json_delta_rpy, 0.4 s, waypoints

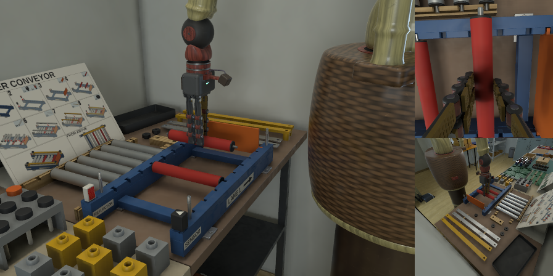R 473 192 114, 1 1 -100, 40 -92 -1, 29. Base. Camera -318 766 487, 74 -56 -36, -61 -79 -2

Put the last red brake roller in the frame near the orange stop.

{"arm": {"position": {"x": -12.0, "y": -39.6, "z": -24.1}, "rotation": {"roll": -0.5, "pitch": 0.4, "yaw": 0.0}, "grip": 0.00}, "base": {"forward": 0.0, "left": 0.1, "turn_left": 0.0}}
